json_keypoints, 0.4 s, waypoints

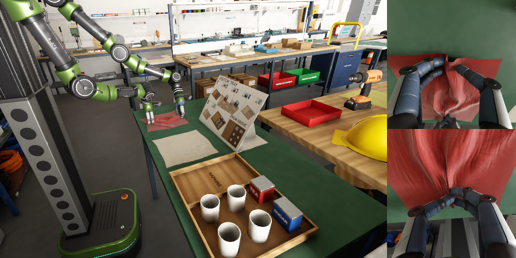R 426 92 12, 0 0 -100, 16 -99 0, 0, tips 0 -3 137, 12 8 142, -12 11 142. L 627 119 15, 0 1 -100, 14 -99 -1, 22, tips 0 17 142, 12 -21 145, -12 -24 145. Base. Camera 440 -1106 579, 19 86 -47, 97 -24 -4
{"right": {"points": [425.5, 92.9, 132.2, 424.0, 102.4, 12.2, 427.2, 82.6, 12.3], "thumb": [0.0, -3.0, 137.1], "index": [11.5, 8.0, 141.9], "middle": [-11.5, 10.5, 141.8]}, "left": {"points": [626.7, 117.2, 135.1, 629.5, 98.0, 14.9, 623.7, 139.5, 15.4], "thumb": [0.0, 16.5, 141.9], "index": [11.5, -20.7, 144.6], "middle": [-11.5, -24.3, 145.1]}, "base": [0.0, 0.0, 0.000]}

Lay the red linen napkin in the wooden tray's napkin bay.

{"right": {"points": [426.1, 92.4, 132.1, 424.2, 102.4, 12.0, 427.7, 80.1, 12.3], "thumb": [0.0, -9.1, 143.4], "index": [11.5, 8.8, 145.1], "middle": [-11.5, 13.8, 145.0]}, "left": {"points": [624.2, 115.2, 131.6, 625.8, 106.3, 11.5, 623.1, 126.1, 11.7], "thumb": [0.0, 4.2, 138.8], "index": [11.5, -6.6, 142.2], "middle": [-11.5, -5.8, 141.6]}, "base": [0.1, -0.2, -0.001]}
